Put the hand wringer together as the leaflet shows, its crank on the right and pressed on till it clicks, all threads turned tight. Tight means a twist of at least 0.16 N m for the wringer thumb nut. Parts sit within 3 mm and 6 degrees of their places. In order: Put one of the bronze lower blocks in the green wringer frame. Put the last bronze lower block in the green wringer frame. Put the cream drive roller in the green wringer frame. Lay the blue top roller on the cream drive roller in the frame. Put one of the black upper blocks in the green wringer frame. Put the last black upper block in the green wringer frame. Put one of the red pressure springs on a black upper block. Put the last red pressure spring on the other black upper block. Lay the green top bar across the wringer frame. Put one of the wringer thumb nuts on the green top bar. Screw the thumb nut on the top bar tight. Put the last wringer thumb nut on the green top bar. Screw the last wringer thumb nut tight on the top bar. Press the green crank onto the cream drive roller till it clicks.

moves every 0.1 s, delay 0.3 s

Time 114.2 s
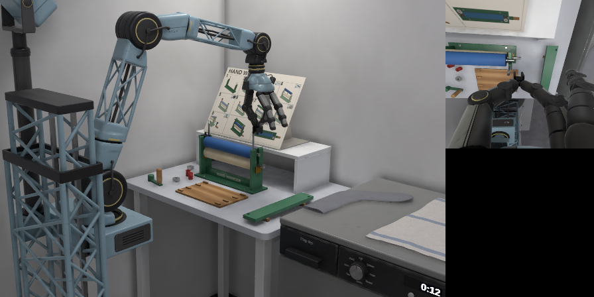C515 R531618782504600496570495429002t500485675i530599675m500511678r470594676e436534718

R500500504
hold
hold
hold
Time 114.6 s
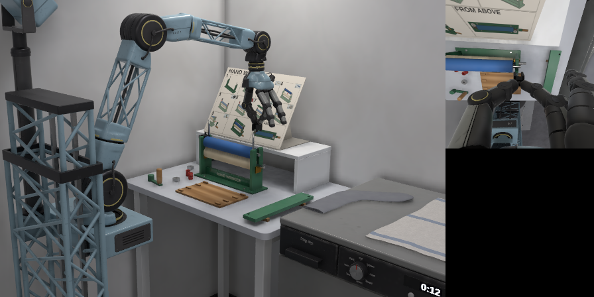C515 R531617789504600496570495429002t500485675i530598675m500511678r470594676e438535722

R499506502498499498500
R499514503497499497500
R499524503497500498500e504501503
R500530500
R500530499
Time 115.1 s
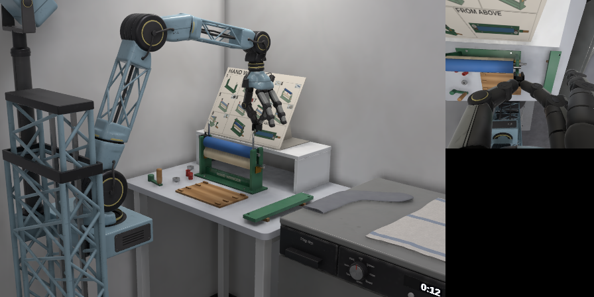C515 R531618790505600495571494429002t500485675i530598675m500511678r470594676e438535722

R499526500
R500518500
R500512500
R499509500
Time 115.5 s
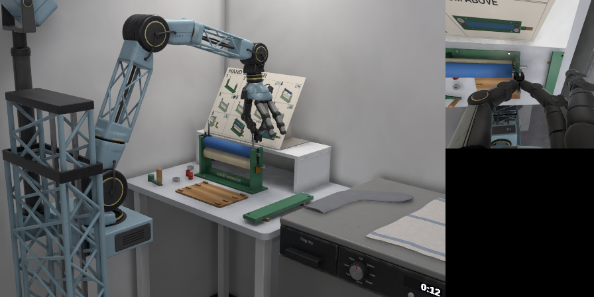C515 R531630790506600493571490430002t500485675i530598675m500511678r470594676e440536724

R500509500
R500509500
R499509500
R499507500
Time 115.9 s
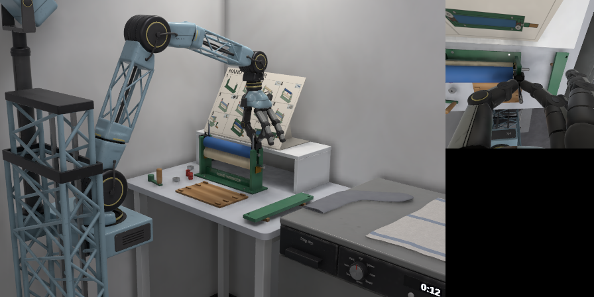C515 R531636790506600493570490430002t500485675i530598675m500511678r470594676e441537725

R500506500t500506498m500490496
Rt500502499m500496498
Rt500499500m500501500
hold
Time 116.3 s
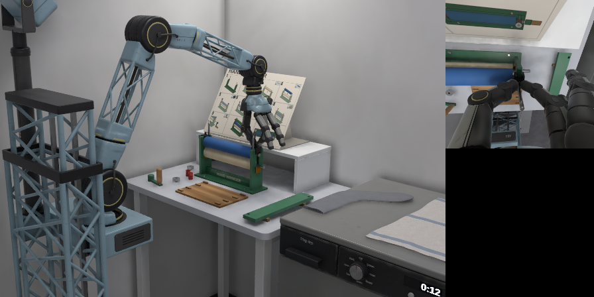C515 R531640790506600493570490430002t500485675i530598675m500511678r470594676e441537725

Rt500499500
Rt500499500m500501500
Rt500497500m500503500
Rt500493500i500509495m500508500r500510495
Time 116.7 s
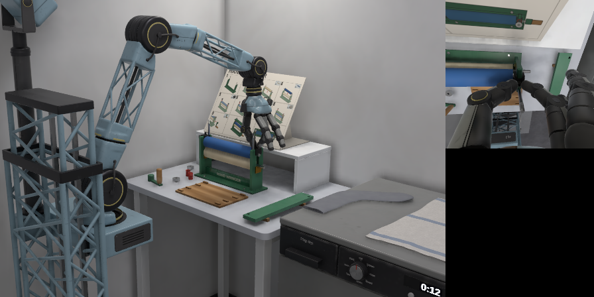C515 R531640790506600493570490430006t500484676i530598675m500513678r470594676e441537725

Ri500515491r500517491
Rt500496500i500519487m500505500r500517491
Ri500516488r500516490
Ri500511491r500514489
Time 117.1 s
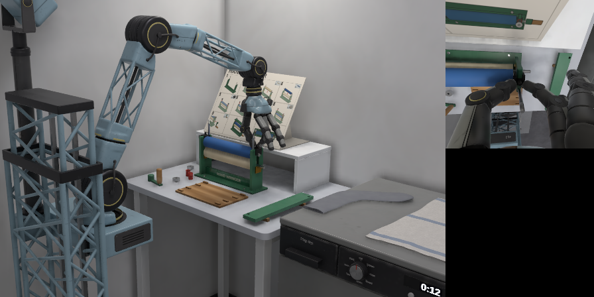C515 R531640790506600493570490430014t500480676i530602673m500518678r470599674e441537725

Ri500508494r500511491
Rr500508494
hold
Ri500501499
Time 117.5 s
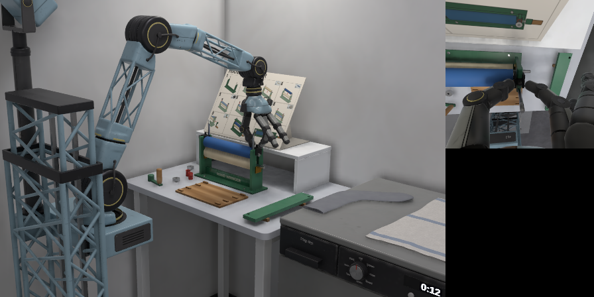C515 R531640790506600493570490430020t500478676i530621660m500521678r470618662e441537725

hold
R500498500
R500488500
R500476500
R500467500500499500500
